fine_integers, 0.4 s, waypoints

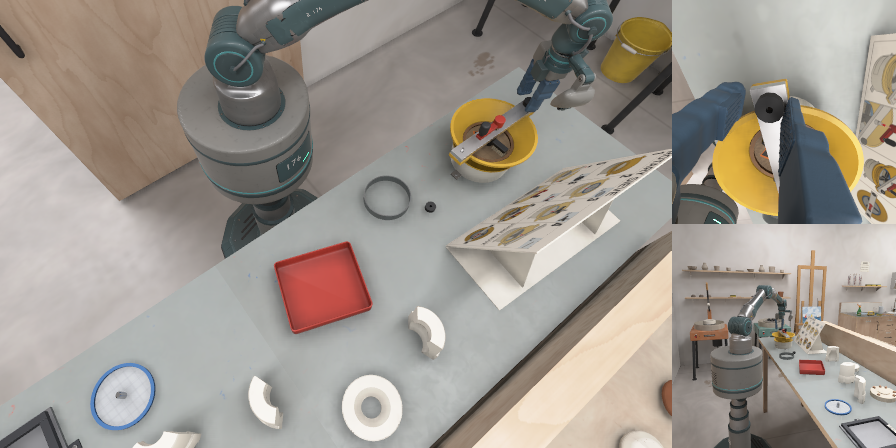R 624 395 150, 0 0 -100, 73 -68 0, 38. Base. Camera 640 -478 928, -26 36 -90, 81 58 0
62372,39546,14960,-28810,-12461,-21,3843,0,0,0

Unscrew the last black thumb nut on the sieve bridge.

62353,39619,14698,-28804,-12463,-48,3843,6,4,0
